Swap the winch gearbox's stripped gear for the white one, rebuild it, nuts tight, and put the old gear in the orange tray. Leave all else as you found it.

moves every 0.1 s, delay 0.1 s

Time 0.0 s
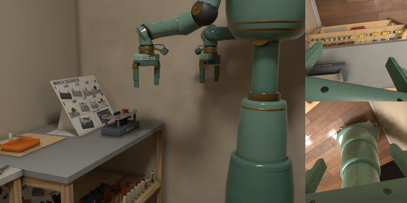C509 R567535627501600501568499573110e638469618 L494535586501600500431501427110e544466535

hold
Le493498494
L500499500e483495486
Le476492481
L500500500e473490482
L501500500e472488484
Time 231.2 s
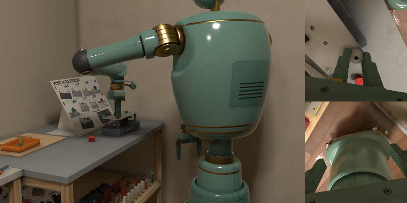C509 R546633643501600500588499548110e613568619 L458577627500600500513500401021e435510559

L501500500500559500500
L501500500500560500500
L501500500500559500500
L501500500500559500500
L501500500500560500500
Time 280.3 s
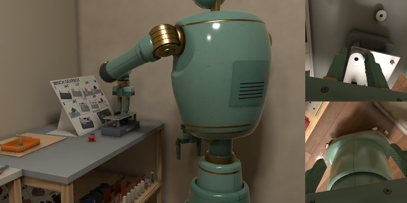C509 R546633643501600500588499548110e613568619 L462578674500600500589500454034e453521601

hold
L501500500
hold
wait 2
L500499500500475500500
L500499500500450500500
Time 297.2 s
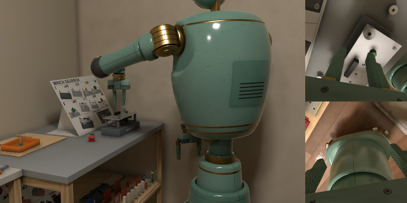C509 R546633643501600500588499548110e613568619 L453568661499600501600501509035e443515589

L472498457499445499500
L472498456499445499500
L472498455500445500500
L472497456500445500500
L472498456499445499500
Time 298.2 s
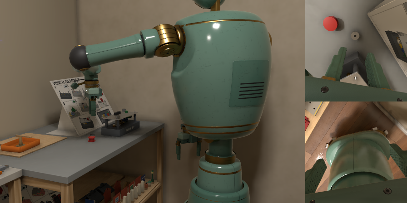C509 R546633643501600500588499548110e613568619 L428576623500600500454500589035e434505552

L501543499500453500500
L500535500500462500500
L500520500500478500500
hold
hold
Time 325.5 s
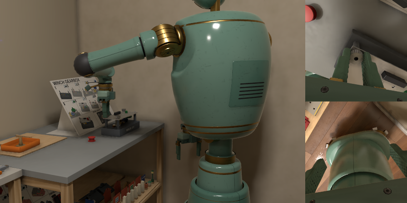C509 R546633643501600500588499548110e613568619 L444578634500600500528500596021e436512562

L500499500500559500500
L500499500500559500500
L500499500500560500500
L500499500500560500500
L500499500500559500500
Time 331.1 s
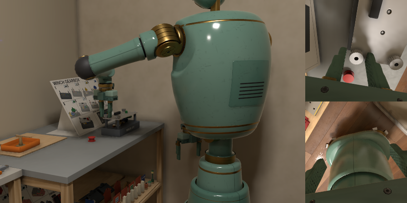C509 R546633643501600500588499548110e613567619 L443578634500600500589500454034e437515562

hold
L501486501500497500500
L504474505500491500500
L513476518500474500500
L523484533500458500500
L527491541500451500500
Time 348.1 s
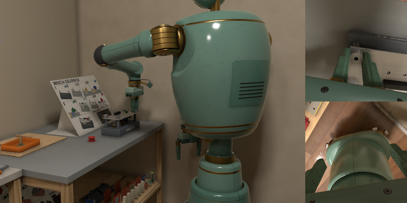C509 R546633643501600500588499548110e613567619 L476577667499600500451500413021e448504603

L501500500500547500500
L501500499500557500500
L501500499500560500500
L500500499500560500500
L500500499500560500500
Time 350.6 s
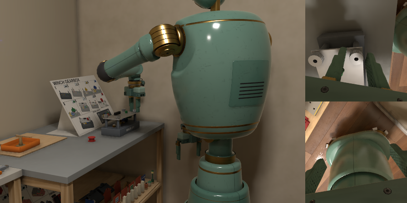C509 R546633643501600500588499548110e613567619 L477578667500600500575500434034e451520599

hold
L500499500500475500500
L500499500500450500500
L501499500500441500500
L501500500500441500500
L500499500500441500500
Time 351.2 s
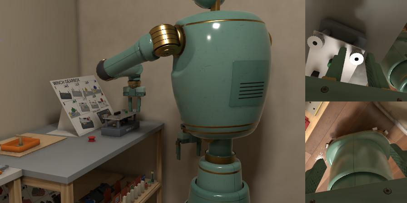C509 R546633643501600500588499548110e613567619 L476577667500600500599500487034e450519599

L500499499500441500500e496490502
L501500499500441500500
L500499500500441500500
L500499500500440500500
L500499500500440500500
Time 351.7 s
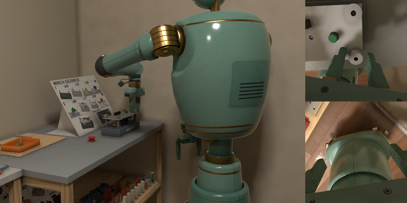C509 R546633643501600500588499548110e613568619 L477577667500600500556500583034e449515600

L500499500500441499500
L500499499500441499500
L501500499500441500500
L501500500499441500500
L501499500500441499500
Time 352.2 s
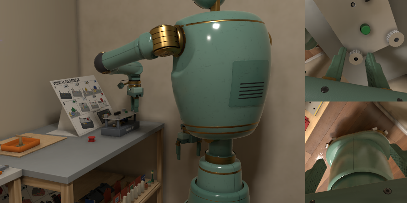C509 R546633643501600500588499548110e613568619 L477577667500600500440499580034e448510601

L500499499500441500500
L500499500500440500500
L500500500500440500500
L500500500500441500500
L500499499500441499500
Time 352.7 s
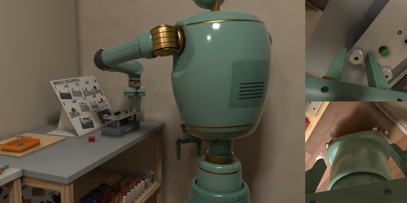C509 R546633643501600500588499548110e613568619 L476577667499600500400499491034e448507602

L501499499500441499500
L500499500500445500466
L500500500500465500500
hold
hold
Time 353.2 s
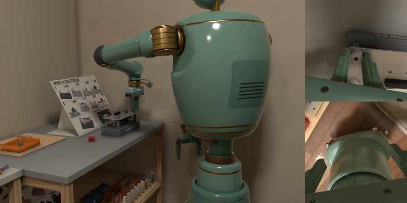C509 R546633643501600500588499548110e613568619 L477577667500600500450500413021e448504603

L500500500500504500500
L500500500500525500500
L500500500500547500500
L500500500500557500500
L500500500500559500500
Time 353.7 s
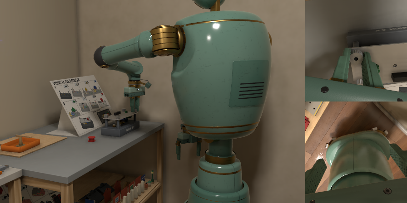C509 R546633643501600500588499548110e613568619 L477577667500600500424500436021e448505602

L500500500500560500500
L500500500500560500500
L500500500500559500500
L500500500500559500500
L500500500500560500500
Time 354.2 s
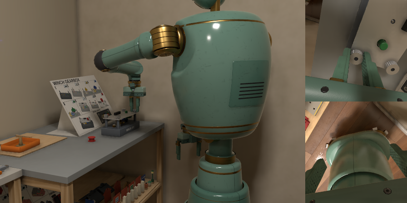C509 R546633643501600500588499548110e613568619 L477577667500600500409500541021e448510601

L500500500500560500500
L500500500500559500500
L500500500500559500500e501503499
L500500500500559500500
L500500500500559500500
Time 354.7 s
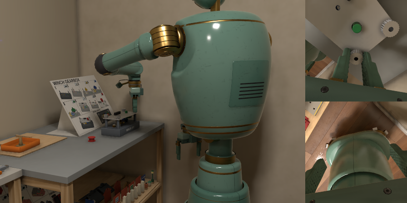C509 R546633643501600500588499548110e613568619 L477577667500600500497500600021e449513600

L500500500500560500500
L500500500500560500500
L500500500500559500500
L500500500500559500500
L500500500500559500500
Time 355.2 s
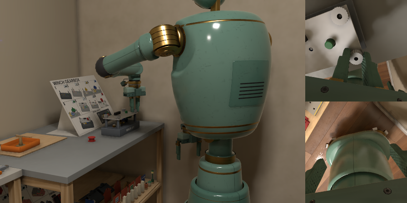C509 R546633643501600500588499548110e613567619 L477577667500600500589500546021e450516600

L500500500500559500500
L500500500500560500500
L500500500501556500513
L500500500501534500500
L500500500500512500500
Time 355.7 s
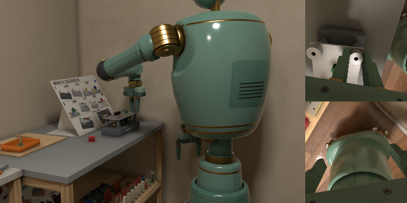C509 R546633643501600500588499548110e613567619 L477577667500600500581500442034e451520599

hold
hold
hold
L500499499500475500500
L500499499500450500500
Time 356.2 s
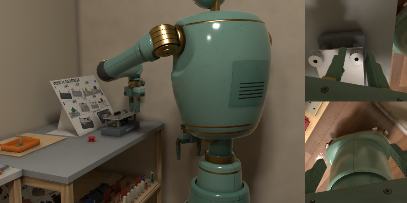C509 R546633643501600500588499548110e613567619 L477578667500600500578500437034e451520599

L500500500500441500500
L501500500500441500500
L501499500500441500500
L501499499500441500500
L500499500500440500500
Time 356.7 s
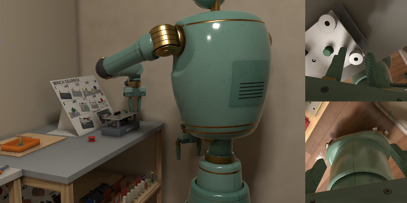C509 R546633643501600500588499548110e613567619 L477578667500600500591500541034e450517600

L500499500500440500500
L500500500500441500500
L500500500500441500500
L500500499500441499500
L500499499500441499500
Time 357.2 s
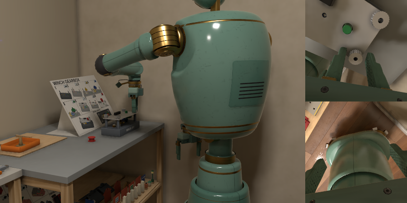C509 R546633643501600500588499548110e613567619 L477578667500600500503500600034e449514600

L500499500500440500500
L501499500499440500500
L501499500500441500500
L500499500500441500500
L500500499500441500500
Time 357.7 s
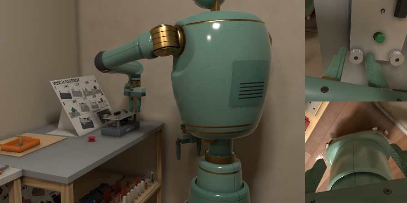C509 R546633643501600500588499548110e613567619 L477577667499600500411499546034e448510601

L500500499500441499500e499490503
L500500500500441499500
L500499500500440500500
L501499499500441500500
L501499500500445500466
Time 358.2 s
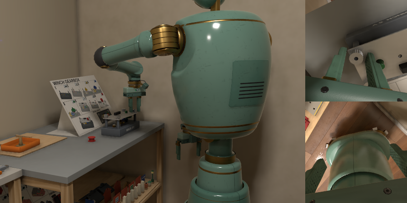C509 R546633643501600500588499548110e613567619 L476578667499600500420500440034e448506602

L500500500500465500500
hold
L500499500
L500499500500504500500
L500499500500525500500
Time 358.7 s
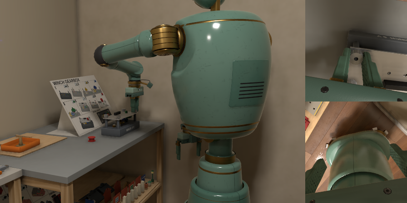C509 R546633643501600500588499548110e613567619 L476578667499600500451500413021e448504603

L500499500500547500500
L500499500500557500500
L500499500500559500500
L500499500500560500500
L500499500500560500500
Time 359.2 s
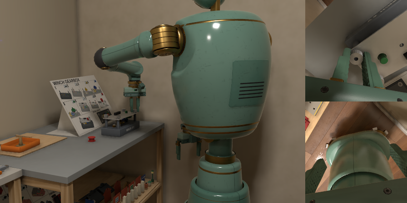C509 R546633643501600500588499548110e613567619 L476578667500600500401500486021e448507602

L500499500500559500500
L500499500500559500500
L500499500500559500500
L500499500500559500500
L500499500500560500500
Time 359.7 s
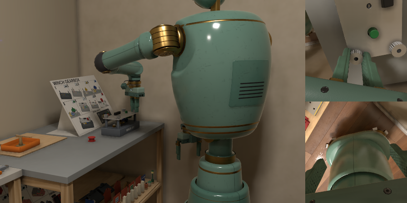C509 R546633643501600500588499548110e613567619 L477578667500600500444500583021e448511601

L500499500500560500500
L500499500500559500500
L500499500500559500500
L500499500500559500500
L500499500500559500500
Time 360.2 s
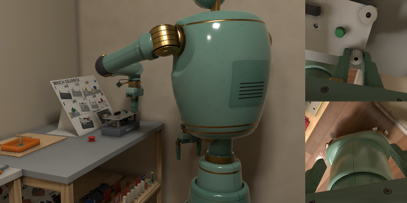C509 R546633643501600500588499548110e613567619 L477578667500600500560500580021e449515600

L500499500501560500500
L500499500501560500500
L500499500500559500500
L500499500500559500500
L500499500500559500500
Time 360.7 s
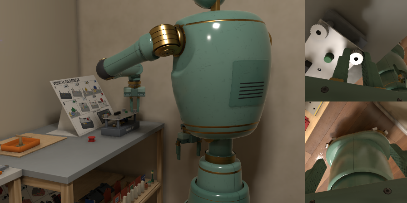C509 R546633643501600500588499548110e613567619 L477578667500600500600500492021e450518599

L500499500501555500513
L500499500501535500500
L500500500500513500500
hold
hold
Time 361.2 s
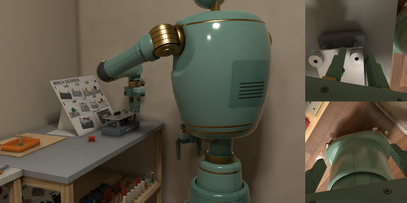C509 R546633643501600500588499548110e613567619 L476578667500600500574500433034e451520599

hold
L500500499500475500500
L500500499500450500500
L500499500500441500500
L501499500500440500500
L501499500500440500500
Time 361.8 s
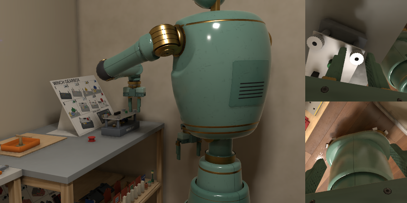C509 R546633643501600500588499548110e613567619 L476578667500600500599500486034e450519599

L500499499500441500500
L500500499500441500500
L501500500500441500500
L501499500500440499500
L500499499500440499500e497490502
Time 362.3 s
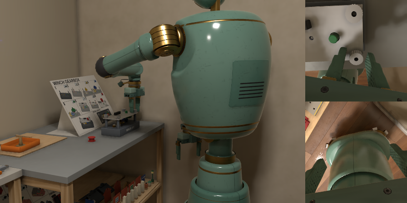C509 R546633643501600500588499548110e613567619 L476578667500600500555500583034e449516600

L500499499500441500500
L500500500500441500500
L500500500500441500500
L500500499499440500500
L500499500500440499500
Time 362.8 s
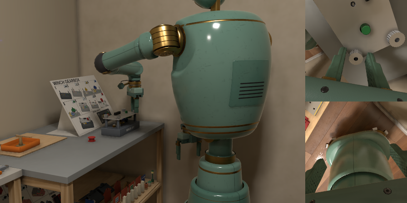C509 R546633643501600500588499548110e613567619 L476578667500600501449499586034e448511601

L501499500500441499500
L501499500500441500500
L500499499499445500466
L500500499500465500500
L500500500500487500500
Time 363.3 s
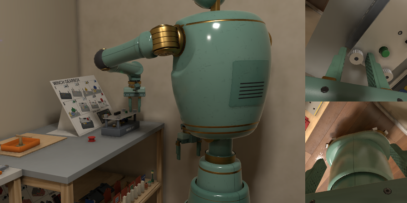C509 R546633643501600500588499548110e613567619 L477578667500600500400500494026e448508602

hold
L500500500500505500500
L500500500500526500500
L500500500500547500500
L500499500500557500500
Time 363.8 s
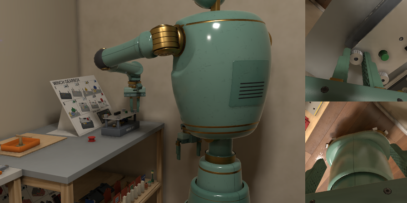C509 R546633643501600500588499548110e613567619 L477578667500600500400500508021e448509602

L500499500500559500500
L500499500500560500500
L500499500500560500500
L500499500500560500500
L500499500500560500500
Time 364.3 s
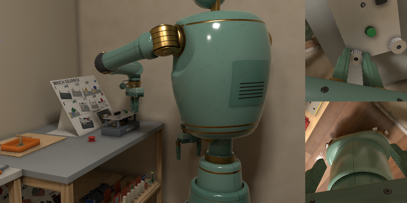C509 R546633643501600500588499548110e613567619 L476578667500600500463500593022e449513601

L501500500501560500500
L501500500501560500500
L500500500500560500500
L500500500500560500500
L500500500501560500500
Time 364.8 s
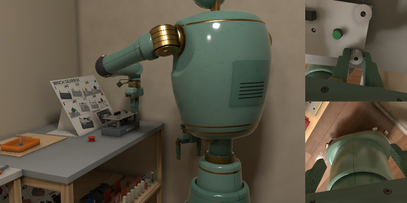C509 R546633643501600500588499548110e613567619 L476578667500600500559500581022e449515600

L501500499501560500500
L500500499500560501500
L500500500500560500500
L500500500500560500500
L500500500500556500513
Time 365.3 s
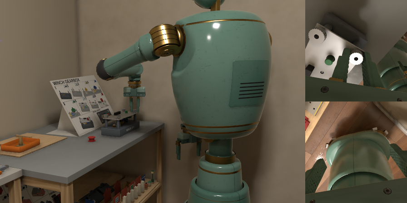C509 R546633643501600500588499548110e613567619 L477578667500600500596500471022e451519599

L500500499500535500500
L500499499500513500500
L500499500
hold
hold
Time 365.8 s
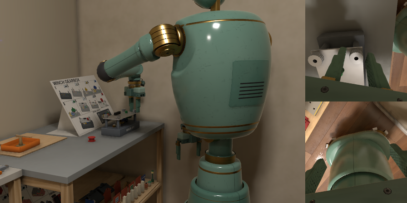C509 R546633643501600500588499548110e613567619 L477578667500600500575500433035e451520599

hold
L499485499500498500513
L497472495500496500500
L487473482500491500500
L476481468500486500500
L470490459500483500500
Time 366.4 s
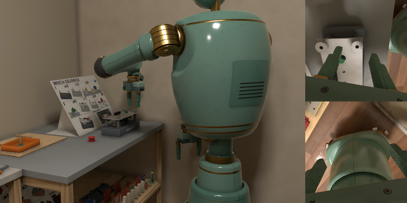C509 R546633643501600500588499548110e613567619 L473568662499600500581501441048e444514592

L468496456500482499500
L467498456499482499500
L467498456499482500500
L467499456499482500500
L467499456499482500500
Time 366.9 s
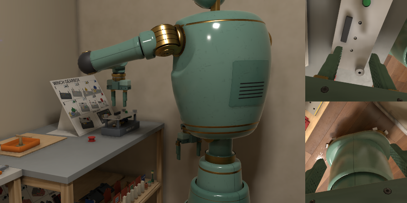C509 R546633643501600500588499548110e613567619 L457566641500600501595501468048e436510571

L467499456499482500500
L468498457500482500500
L468498457500483500500
L468501458499483500500
L474514466499482500500
